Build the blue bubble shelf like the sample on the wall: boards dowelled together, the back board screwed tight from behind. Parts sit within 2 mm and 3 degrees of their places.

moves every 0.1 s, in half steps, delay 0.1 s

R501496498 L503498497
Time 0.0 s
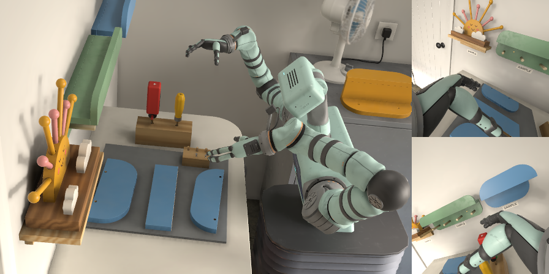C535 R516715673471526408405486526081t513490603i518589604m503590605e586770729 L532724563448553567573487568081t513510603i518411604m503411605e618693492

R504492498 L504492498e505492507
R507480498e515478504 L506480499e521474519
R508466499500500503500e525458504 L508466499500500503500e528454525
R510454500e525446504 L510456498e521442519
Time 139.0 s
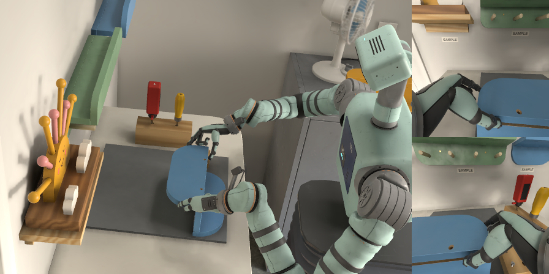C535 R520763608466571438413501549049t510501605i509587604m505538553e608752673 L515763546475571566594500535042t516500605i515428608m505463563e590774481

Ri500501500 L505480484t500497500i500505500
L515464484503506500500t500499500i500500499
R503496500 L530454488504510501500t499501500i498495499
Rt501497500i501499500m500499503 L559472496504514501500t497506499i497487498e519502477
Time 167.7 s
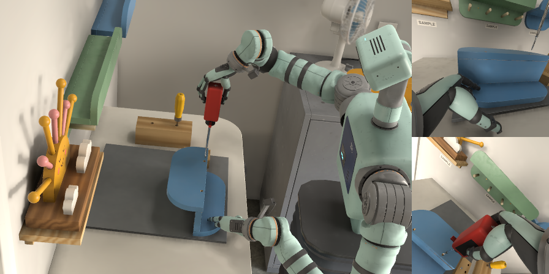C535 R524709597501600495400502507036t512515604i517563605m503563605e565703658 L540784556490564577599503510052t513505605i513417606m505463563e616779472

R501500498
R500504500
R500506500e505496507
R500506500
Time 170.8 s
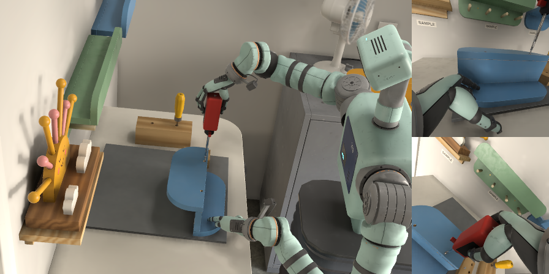C535 R524717597501600495400501506036t509514604i517562605m504564605e567709660 L540784556490564577599504509053t513505605i513416605m505463563e616779472

Rt507530491i500481495m500489498
hold
hold
Li494512502
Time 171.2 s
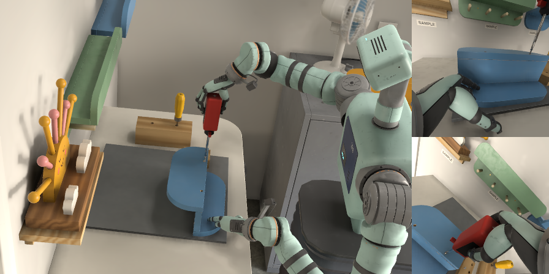C535 R524718597501600495400501506036t509514604i518562605m504564605e567709660 L540784556490564577599504509053t513505605i513416605m505463563e616779472

Rt508530491
hold
Li494512501
hold
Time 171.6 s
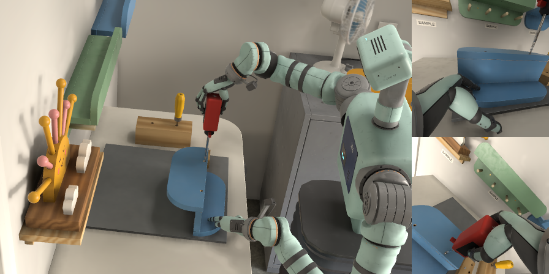C535 R524718597501600495400501506036t510514604i519562605m504564605e567709660 L540784556491564577599504509052t513505605i513417606m505463563e616779472

Rt509530491 Li494511500
hold
hold
hold
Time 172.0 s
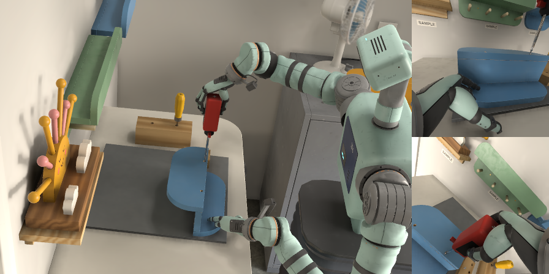C535 R524718597501600495400501506036t512514604i519562605m504563605e567709660 L540784556490564577599504509053t513505605i513416605m505463563e616779472

hold
hold
hold
hold
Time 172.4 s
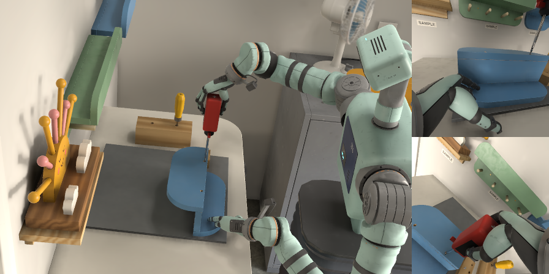C535 R524718597501600495400501506036t513514604i519562605m504563605e567709660 L540784556490564577599504510053t513505605i513416605m505463563e616779472

hold
hold
hold
hold
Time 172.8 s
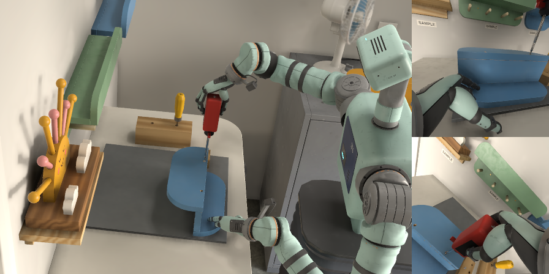C535 R524718597501600495400501506036t513514604i519562605m504563605e567709660 L540784556490564577599504510053t513505605i513416605m505463563e616779472

hold
hold
Li494512502
hold
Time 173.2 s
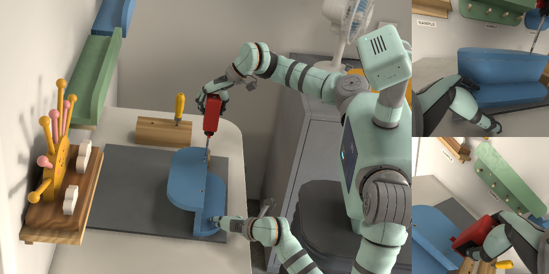C535 R524718597501600495400501506036t513514604i519562605m504563605e567709660 L540784556490564577599504510053t513505605i513416605m505463563e616779472

hold
Li494511501
hold
Li494510500
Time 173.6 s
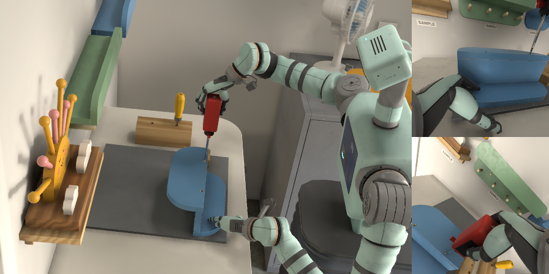C535 R523718597501600495400501506036t513514604i519562605m504563605e567709660 L540784556491564577599503509052t513505605i513418606m505463563e616779472

Li494509500
Li494509500
Li494508499
Li494508499
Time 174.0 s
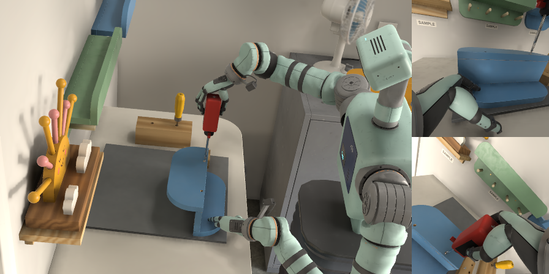C535 R523718597501600495400501506036t513514604i519562605m504563605e567709660 L540784556490564577599503509052t513505605i513419606m505463563e616779472

Li494506498
Li493504498
Li493502497
Li493500497
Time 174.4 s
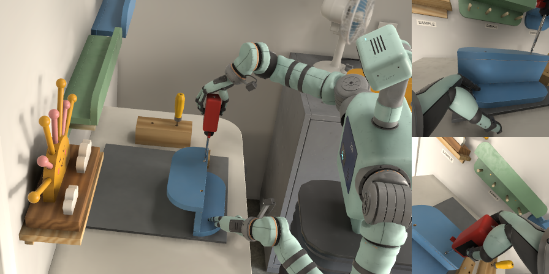C535 R523718597501600495400501506036t513514604i519562605m504563605e567709660 L540784556491564577599503509052t513505605i513418606m505463563e616779472

Li492499497
Li492498496
Rt508531491i498481495 Li492497496
Li492496495
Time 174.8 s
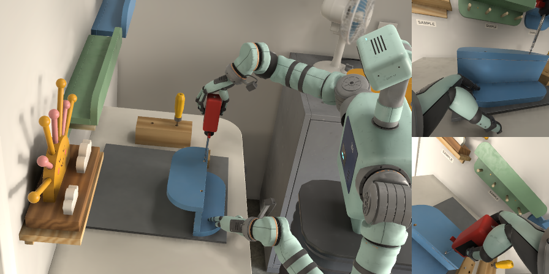C535 R524718597501600495400501506036t513514604i519562605m504563605e567709660 L541784556491564577600503509053t513505605i513416605m505463563e616779472

Li492495495
Li492495495
Li492494494
Rt503530490m500491497 Li492493494
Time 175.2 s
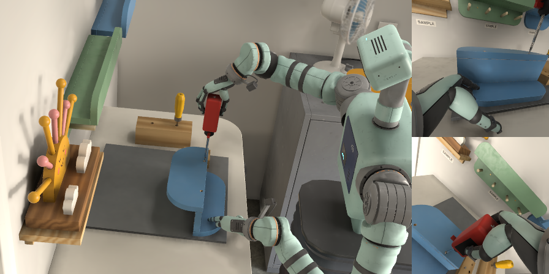C535 R524718597501600495400501506036t516514604i517563605m504562605e567709660 L541784556491564577600503509054t513505605i512414605m505463563e616779472

Li492493494
Li492493493
Rt504536488i500477493m500489497 Li492493494
R498510499t506548476i500467486m500483494 Li492494494
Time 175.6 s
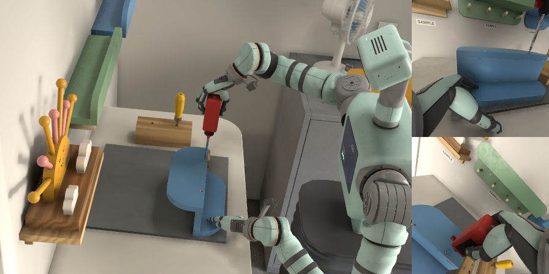C535 R524718597501600495400501506036t515514604i517563605m503563605e567709660 L541785556491564577600503509055t513505605i512411604m505463563e616779472

R498514499t506549474i500466486m500482494 Li492495494
R500518497t507551472i500464484m501480493 Li492495494
R497520497 Li493496495
R497522497t506550472i500464484m501479493 Li493497495
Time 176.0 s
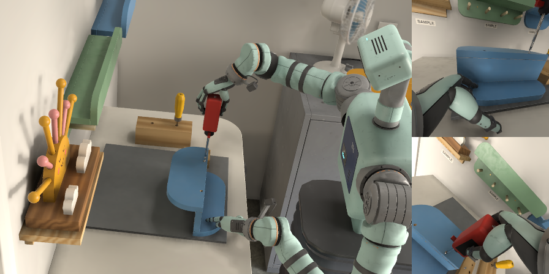C535 R524718597500600495400500506035t513515604i517562605m503563605e567710660 L541785556491564577600503509057t513505605i511408602m505463563e616779472

Li493498496
R496524499 Li494498496
Li494499496
Li494499496
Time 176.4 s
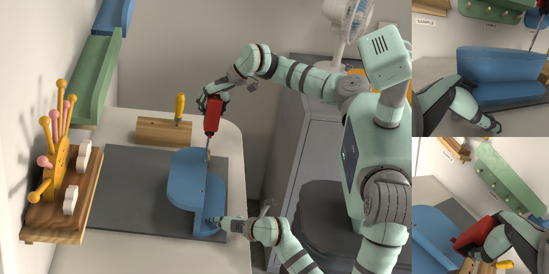C535 R524719597500600495400500506035t508515604i518561605m503563605e567710660 L541785556491564577600503509057t513505605i512407602m505463563e616779472

R497524500 Li494499497
Li494500497
Li494500497
Li494500497
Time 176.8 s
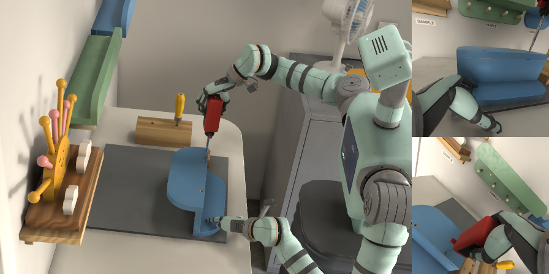C535 R524719597500600494400500506035t506515604i518561605m504564605e567711660 L541785556491564577600503509057t513505605i512408602m505463563e616779472

R496522499 Li495500497
R496524499 Li495500497
Li495500497
Li495500497
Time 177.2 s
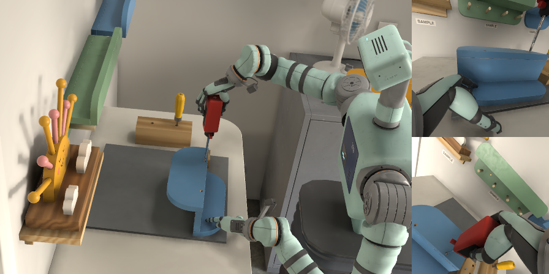C535 R524719596500600494400500506035t505515603i518561605m504564605e567711660 L541785556491564577600503509056t513505605i512408603m505463563e616779472

Li495501497
hold
R499522502
Li494504500
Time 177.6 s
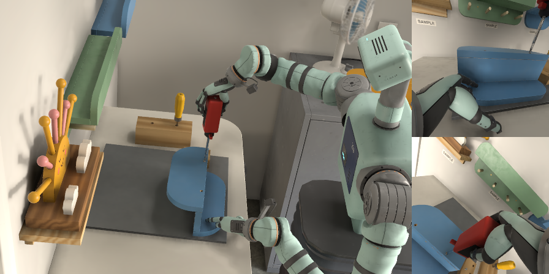C535 R524720596500600494400500506035t504515603i518561605m504564605e567711660 L541785556491564576600503509057t513505605i513407600m505463563e616779472

R497522500 Li494506502
Li495508503
Li495509504
R499522502 Li495511504
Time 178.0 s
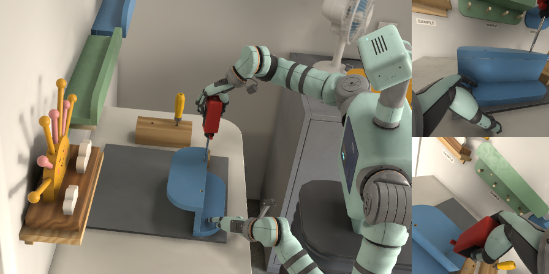C535 R524720596500600494400500506034t504515603i518560605m504564605e567712660 L541785556491564576600503509057t513505605i513408601m505463563e616779472

Li495512504
Li495513503
R497522503 Li496514503
Li496515503
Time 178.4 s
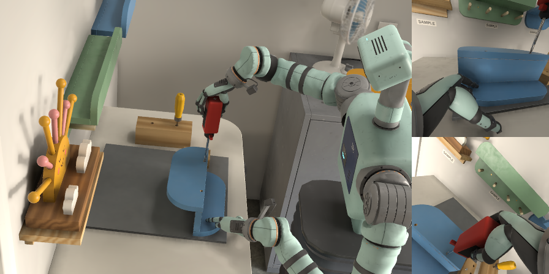C535 R524720596499600494400500506034t503515603i518560605m504564605e567712661 L541785555491564576600503509056t513505605i513410603m505463563e616779472

R499522502 Li496516503
Li496517503
R500522503 Li496518503
R500524503 Li496519503
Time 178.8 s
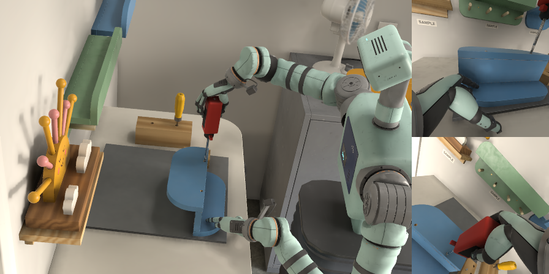C535 R524721596500600494400500505034t503516603i518560605m504564605e567712661 L540784555491564576599503510055t513505605i513411604m505463563e616779472

Li496519503
Li496520503
Li496521503
R499524502
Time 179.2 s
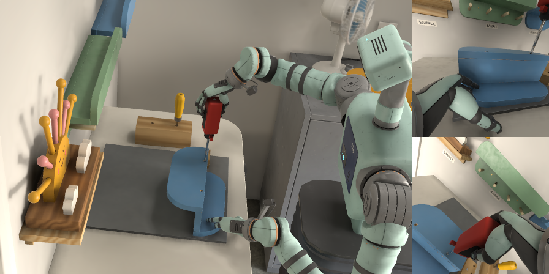C535 R524721596499600494400500505034t502516603i518560605m504565605e567713661 L540784555490564576599503510054t513505605i513413604m505463563e616779472

Li496521503
hold
R499522504 Li496520502
R499522504
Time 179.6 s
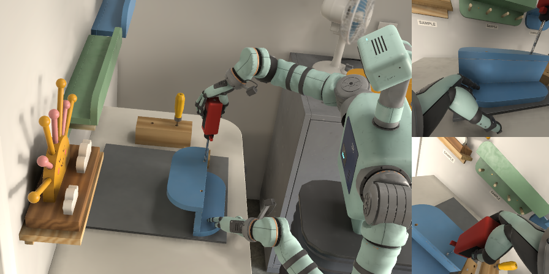C535 R524721596499600494400500505034t502516603i518560605m504565605e567713661 L540784555490564577599503510053t513505605i513415605m505463563e616779472

Li497520501
R500522503
hold
R499522504 Li496518501
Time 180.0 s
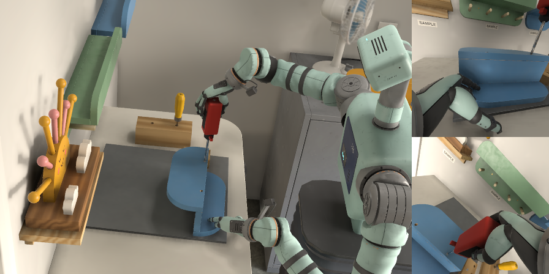C535 R524722596499600494400500505034t502516603i518560605m505565605e567713661 L540784555490564577599504510052t513505605i513418606m505463563e616779472

R499522504t517549474 Li496517501
hold
R499524504
Li495516501
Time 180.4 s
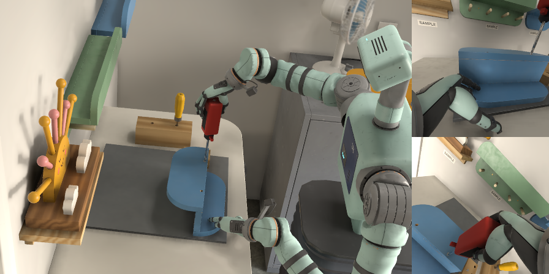C535 R524722596499600493400500505033t499517602i519560605m505566606e567714661 L540784555490563577599504510052t513505605i513418606m505463563e616779472

hold
hold
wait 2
Li495516502
R499526507
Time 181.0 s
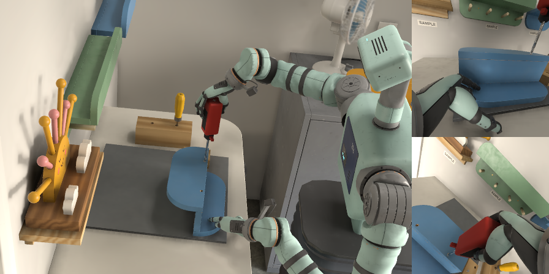C535 R524722596499600493400499504033t499517602i519560605m506566606e567714661 L540784555490563577599504510052t513505605i513418605m505463563e616779472

Li495515501
R498526506
R498526506505506494500
Li494514501
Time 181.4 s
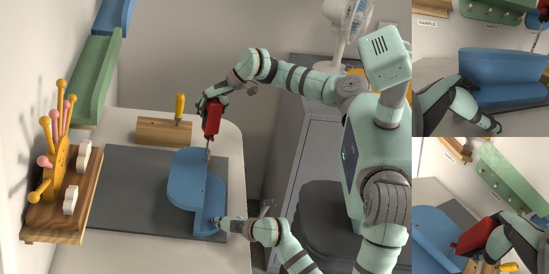C535 R524722596499600493400499504033t499517602i519560605m506566606e568714661 L540784555490563577599503510052t513505605i513418606m505463563e616779472

R498526506
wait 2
R498514506t518543481i498470488m498478493
R498502506t517540484i498473489m498480494 Li494514501
R499488504t517537487i498475491m498481495
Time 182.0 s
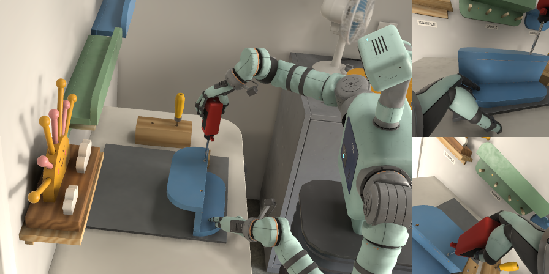C535 R524721596500600493400500505033t499517602i518560605m505566606e567713661 L540784555490563577599504510052t513505605i513418606m505463563e616779472

R501476506t515536488i500476492m499483495 Li495512500
R501460511t510536488m501486496
R500454523500502500500t505535489i501477493e505476509 Li495511500
R494468549496502502500t504534489i501478493m501488497 Li495510501
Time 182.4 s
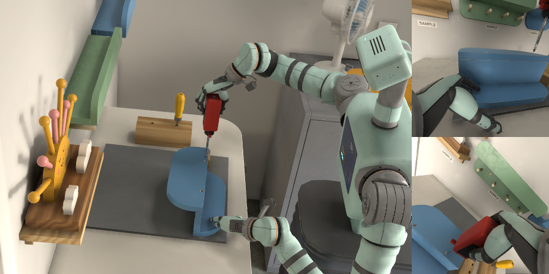C535 R523716598501600495400501507036t506514604i517561605m503563606e568706662 L540784555490564577599504510052t513505605i512419605m505463563e616779472

R490488577495502503500t503534490 Li495510501
R490498589495500503500t504533490i498480494e543546542
R490508587495500503500i498481494
R489532571 Li495510501
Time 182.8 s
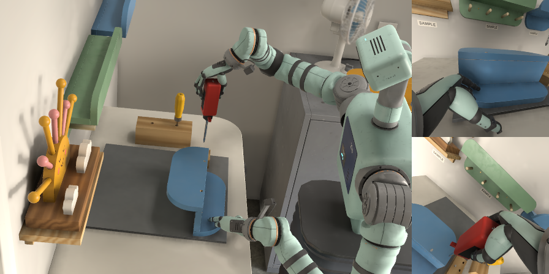C535 R521713614499599490400499507035t501515603i519560605m504564606e576715670 L540784555490564576599504510052t513505605i512418606m505463563e616779472

R492554552499500502500t507531491 Li495509501
R495562532e530576504
R497560516
R498550509 Li495508500
